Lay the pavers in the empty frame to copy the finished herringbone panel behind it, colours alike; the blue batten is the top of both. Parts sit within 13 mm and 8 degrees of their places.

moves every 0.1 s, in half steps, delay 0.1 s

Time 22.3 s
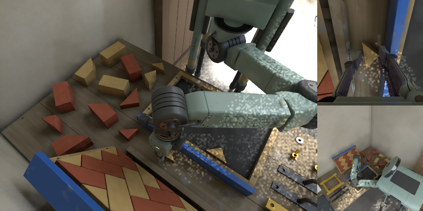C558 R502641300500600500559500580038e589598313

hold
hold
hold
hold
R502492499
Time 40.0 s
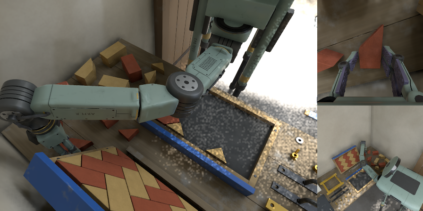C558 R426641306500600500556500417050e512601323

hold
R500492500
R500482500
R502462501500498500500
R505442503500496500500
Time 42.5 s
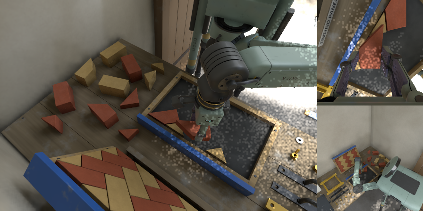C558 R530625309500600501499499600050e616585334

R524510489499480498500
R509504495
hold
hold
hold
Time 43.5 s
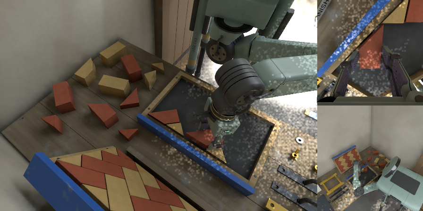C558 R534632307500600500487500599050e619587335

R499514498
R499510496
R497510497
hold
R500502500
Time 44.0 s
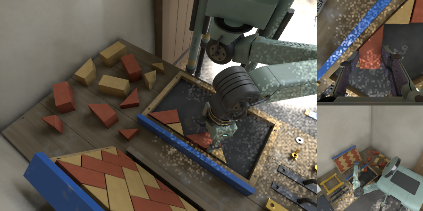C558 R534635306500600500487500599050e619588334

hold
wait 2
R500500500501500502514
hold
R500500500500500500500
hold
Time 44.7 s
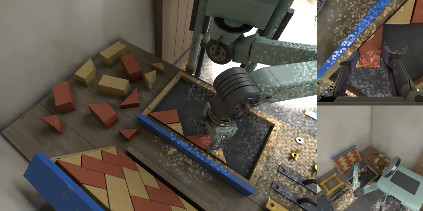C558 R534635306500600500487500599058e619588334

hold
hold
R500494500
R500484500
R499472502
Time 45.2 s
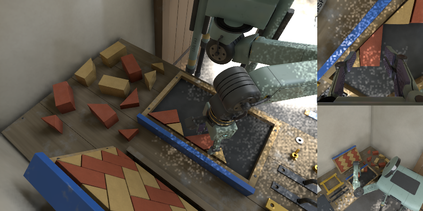C558 R534634306500600500487500599064e619588334

R497460503
R486458510500502500500
R469474522500506500500
R449488537500508500500
R428496553500512500500
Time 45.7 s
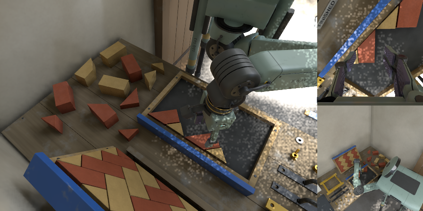C558 R528626311500600500490500600064e614583333

R415500564500514500500e432502450
R405500571500514500500e416502444
R401502572500514500500e403506444
R401500574500516500500e394506449
R400500575502518501500e390494463
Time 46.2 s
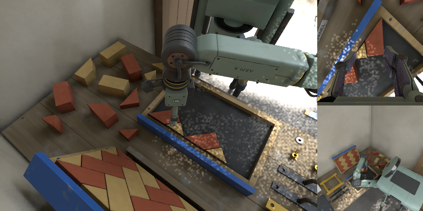C558 R502626330501600499504501600064e590582319

R401500574502516501500e383504467
R403500574501514502500e377508473
R401500572501516502500e375500488
R399500573501516502500e369510494
R401500572501516502500e371514504
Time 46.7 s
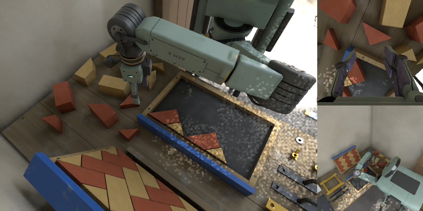C558 R475626350500600500519500598064e556583314

R408502568501514502500e386502516
R421500558501512502500
R442498543501510502500
R462500526
R481500512
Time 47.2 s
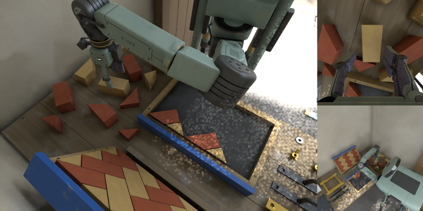C558 R457626364501600500529499596064e533582319

hold
R498500501500502500500
hold
hold
R500510500
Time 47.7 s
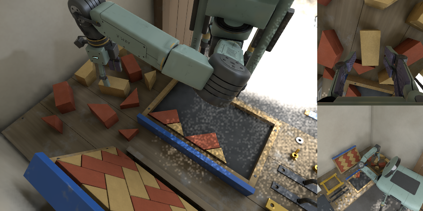C558 R456626364501600500530499596064e532582319

R500520500
R498528501
R498530501
R500526500
R500516500
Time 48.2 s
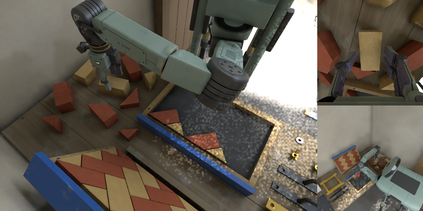C558 R455633364501600500529499596064e532585318

R500508500
hold
hold
hold
R500500500500500500477
hold
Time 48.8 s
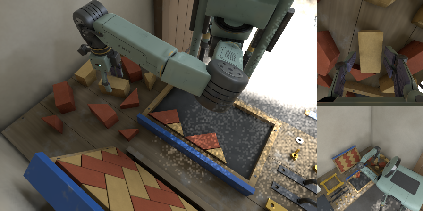C558 R455634364500600500529500596063e532585318

hold
hold
hold
hold
R500494500
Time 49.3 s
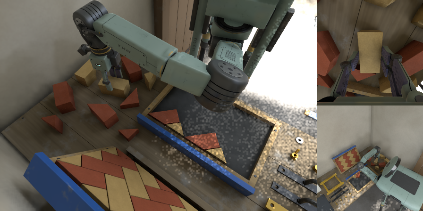C558 R455634365500600500530499596050e532585318

R500484500
R505466496500502500500
R514450491499508502500
R531448480499516502500
R553464469500526500500
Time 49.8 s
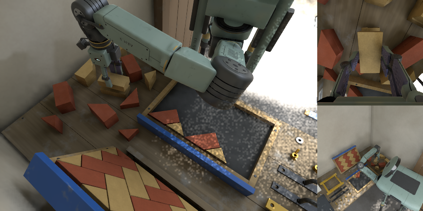C558 R459625362499600500535500594050e536582318

R576480454499536498500
R596492443499546498500
R606496436500552500500
R606498436500552500500e618526483
R607500434499552498500e632502501
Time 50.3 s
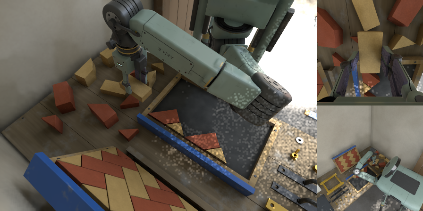C558 R484622347499600500570501571050e562590311

R606498436499552498500e635492517
R608500436499554498500e636496527
R607504438499552498500e630504535
R597510441499548498500e620498545
R583518449499542498500e600498547
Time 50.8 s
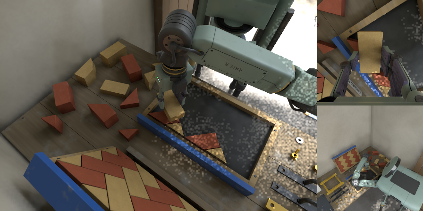C558 R512624331499600500595501531050e597591318

R564520462499532498500e578496543
R542516474500520500500e549502529
R521508487500510500500e523502514
R507502496
hold
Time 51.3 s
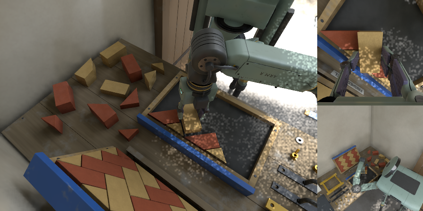C558 R522628325500600500599500514050e609591325

hold
R500506500500502500500
R500516500
R500522500
R500522500
R500520500
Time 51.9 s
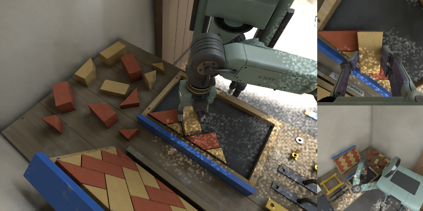C558 R522631325500600500599500513050e610594324

R499514498
R498510499
R498508499
R498506499
hold
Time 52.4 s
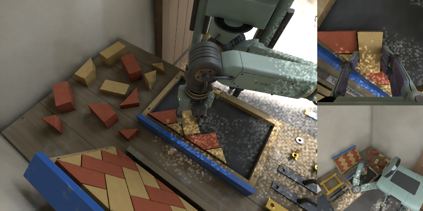C558 R521635324500600500599500513050e610595323

hold
hold
R500500500500500500510
R500500500500500500508
hold
hold
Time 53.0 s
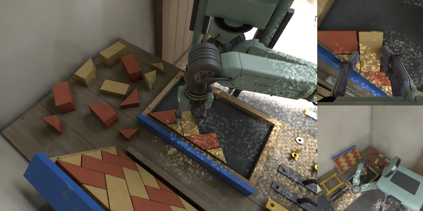C558 R521636324500600500599500513058e609595323

R500494500
R500484500
R501472502
R497458505
R490458514500504500500
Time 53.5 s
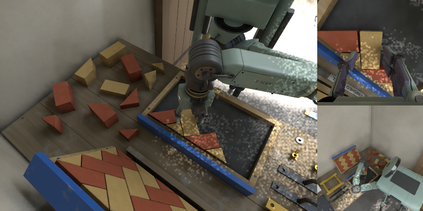C558 R521632324500600500599500513058e609594324

R478474532500510500500
R464488553500516500500
R448496575500524500500e442470482
R436500591499528498500
R432500600500530500500
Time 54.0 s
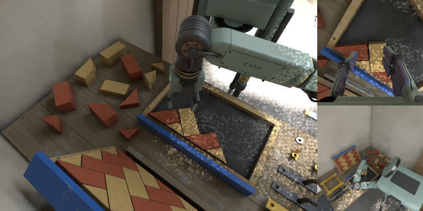C558 R512626338500600500600500498058e596585320

R428500606502534499500
R427500604502534501500e374494470
R432500598502530501500e373500476
R446500582501524502500e386508485
R459500563501518502500e405516489
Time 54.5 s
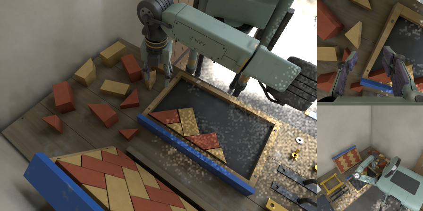C558 R493626364501600499595499470058e564581315

R471502540502512501500
R485502519502506499500
R494498508
R499498502501502502500
hold
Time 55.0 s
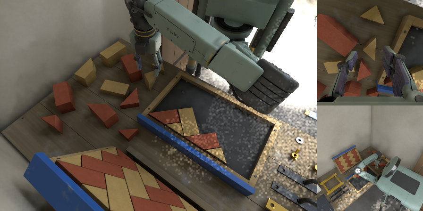C558 R488626372501600500593499462058e555582314

hold
R498510501500500500483
R496520501
R499528502
R501530502
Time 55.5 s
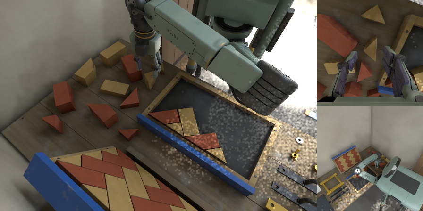C558 R488629373500600500592500462058e555584314

R500524500
R498518501
hold
R500502500
hold
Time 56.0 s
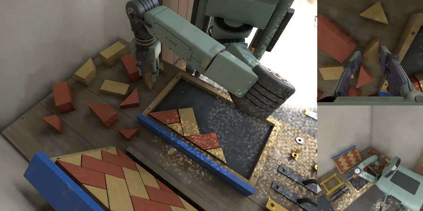C558 R488634373500600500592500462041e554585313

hold
hold
hold
R500500500500500500485
hold
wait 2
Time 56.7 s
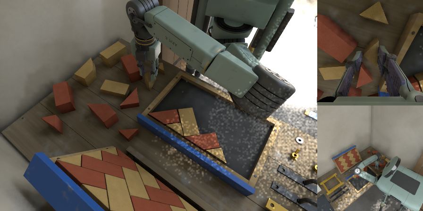C558 R488633373500600500592500462035e554585313

hold
hold
R500494500
R500484500
R501470498500496500500
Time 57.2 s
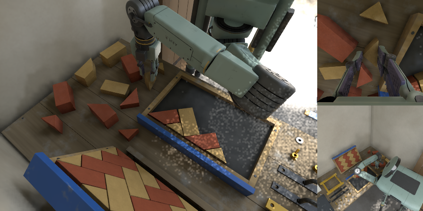C558 R488632373500600500592500462034e554585313

R502454493500486500500
R503452489500470500500
R506466479499450498500e516490504
R508482470500430500500e528494502
R510496464500416500500e535500500
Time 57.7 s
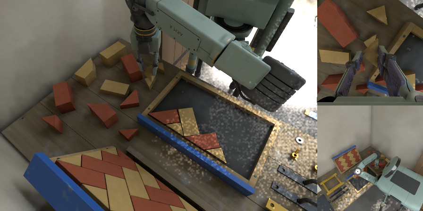C558 R489623368500600500600500498034e560581315

R511498461500406500500e539498503
R510500459500402500500e535506498
R510500457499400498500e539496503
R510500459499402498500e536500502
R512500459500402500500e540494509
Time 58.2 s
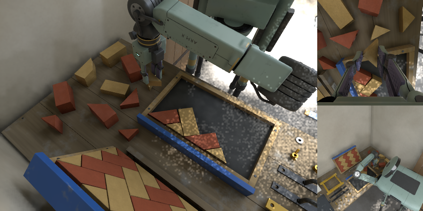C558 R491623358500600500570500571034e568581315

R510500459500402500500e537500503
R510498459500400500500e530502503
R510500459500402500500e528502504
R512502459499402498500e530498508
R512504459499400498500e527500506
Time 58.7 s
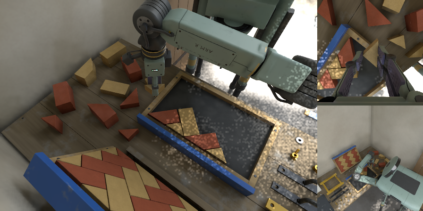C558 R495623347500600500486499599034e577581316

R511508461500408500500e523508501
R509516468498422501500e520514496
R506520477498442501500e515506502
R504518484500462500500
R501510491500478500500
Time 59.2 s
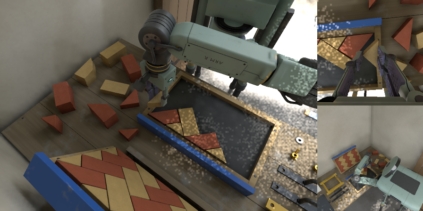C558 R497627338500600500423500564034e584582317

hold
R500500500
R500498500500500500500
hold
R500504500
R500512500
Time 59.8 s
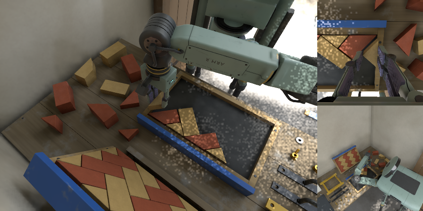C558 R497628338500600500421500561034e584582317

R502520499
R500522500
R500522500
R500520500
R499514498
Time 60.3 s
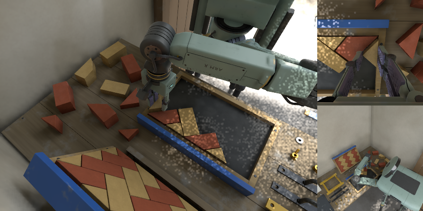C558 R497633338500600500421500561034e584584316

R497510497
R496508499
R498506499
hold
R500500500
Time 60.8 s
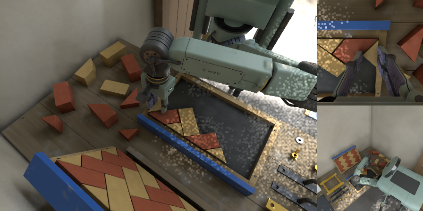C558 R497635337500600500421500561034e584585316

hold
hold
R500500500500498500530
hold
R500500500500500500500
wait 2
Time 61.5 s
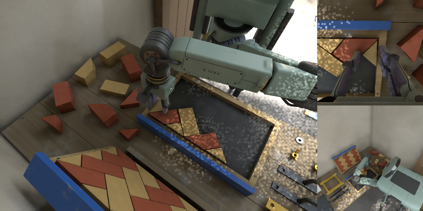C558 R497635337500600500420500560048e584585316

hold
hold
hold
R500494500
R500484500
R498472501
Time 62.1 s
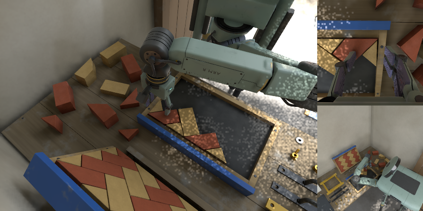C558 R497634337500600500420500561064e584584316

R496460501500504500500
R482462503500514500500
R462474507500526500500
R435488512500544500500
R409496516500564500500
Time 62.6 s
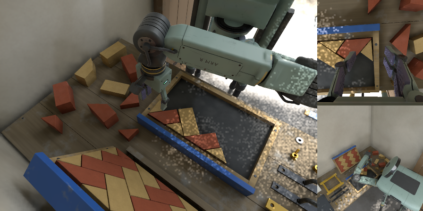C558 R491626338500600500430500571064e574582315

R389500519500578500500
R377502523500586500500
R371502523501590502500
R371502523499590502500
R371502523499590502500
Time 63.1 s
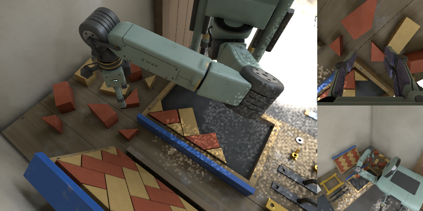C558 R460626344501600501498499600064e538588315

R373502522499588502500
R373500522499588502500
R371500523499590504500
R384502519499582504500
R398502517499572502500
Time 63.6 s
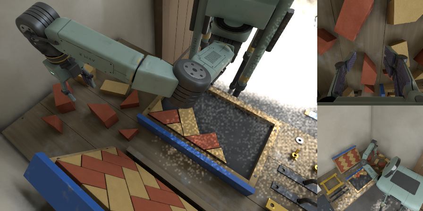C558 R425626350501600501573499568064e506592331

R424502513499552502500
R448500508499536502500
R473500500499518502500
hold
hold
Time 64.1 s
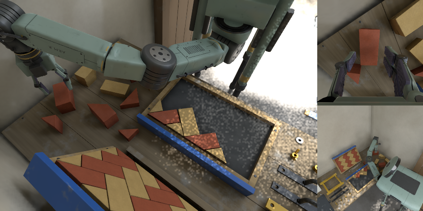C558 R410626353501600500593499538064e495593341

hold
R500500500
R500502500
R499510502
R499520502500502500500
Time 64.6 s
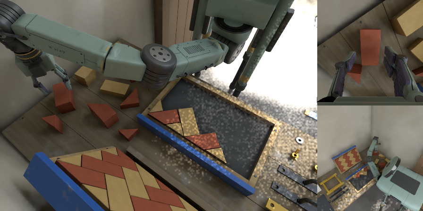C558 R410627353500600500592500538064e495593341

R499526502
R499528502
R499526502
R500518500
hold
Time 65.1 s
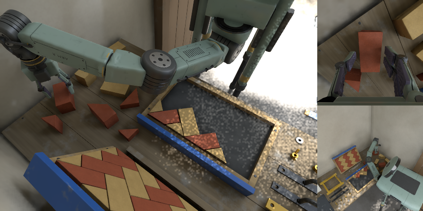C558 R410633353501600500593500537065e495597339

R500502500
hold
hold
R500500500500500500477
hold
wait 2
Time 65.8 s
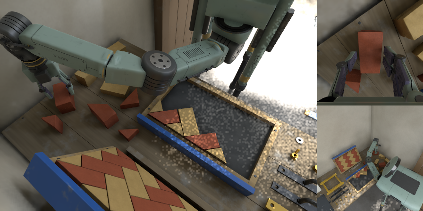C558 R410634353500600500593500537054e495597339

hold
hold
R500498500
R500488500
R502476499
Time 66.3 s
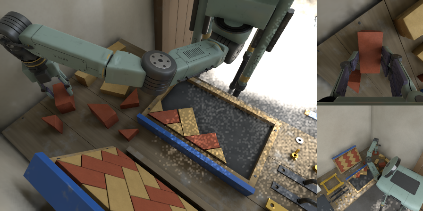C558 R410634353501600500593499537050e495597339

R512458498501506502500
R527446498500514500500
R551452495500526500500
R574470494500538500500
R597486489500548500500e583490431
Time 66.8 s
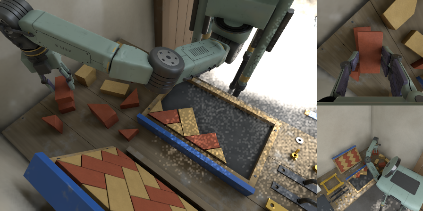C558 R418623353500600500597500524050e500592337

R615494488500558500500e599488428
R624498487501562498500
R624498487501562498500e604494445
R626498487501564498500e611494451
R626498488501562498500e609500460
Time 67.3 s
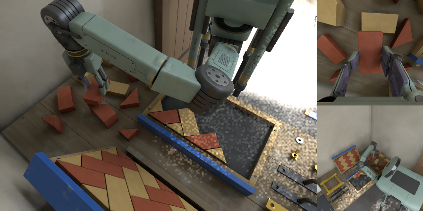C558 R452622349499600500594501465050e531590316

R626498488499564498500e616496469
R622498488499562498500e614498477
R624498487501562498500e619498486
R627500486501564498500e628500494
R626500487501564498500e631498506
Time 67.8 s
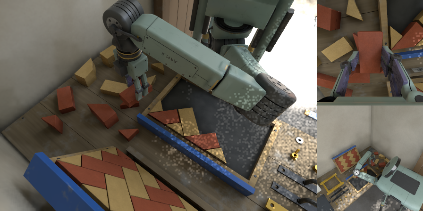C558 R485623346499600499558500419050e564590311

R618504489499560498500e628502515
R608514490499554498500e620508522
R588520494501544498500e595522517
R559518494501532498500e561528508
R537512497502520499500e541514510
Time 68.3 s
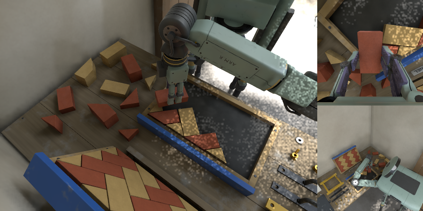C558 R511626343500600500518500402050e592594315

R516506499500510500500e524498509
hold
hold
hold
R500508500
